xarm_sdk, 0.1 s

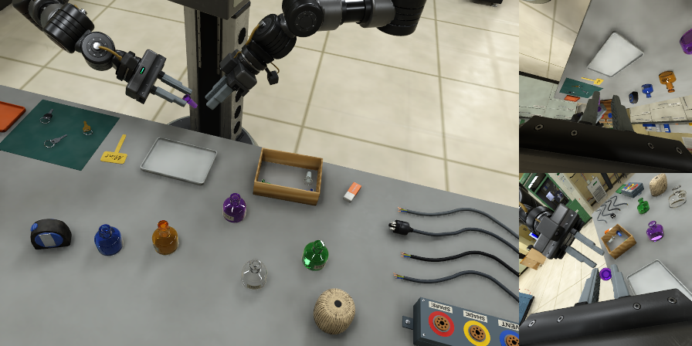R 472 246 980, -24 88 -40, 91 7 -41, 21. L 443 305 974, 47 -49 -73, 81 58 13, 22. Camera 1121 701 1613, -62 -23 -75, -43 90 8
right.set_servo_cartesian([472.4, 246.3, 979.8, -134.4, -55.3, 54.1])
right.set_gripper_position(159)
left.set_servo_cartesian([442.8, 305.5, 974.1, 169.9, 42.0, 118.7])
left.set_gripper_position(170)

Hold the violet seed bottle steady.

right.set_servo_cartesian([473.5, 245.8, 979.4, -134.2, -55.4, 53.9])
right.set_gripper_position(0)
left.set_servo_cartesian([454.7, 316.7, 967.0, 160.7, 37.5, 107.7])
left.set_gripper_position(480)
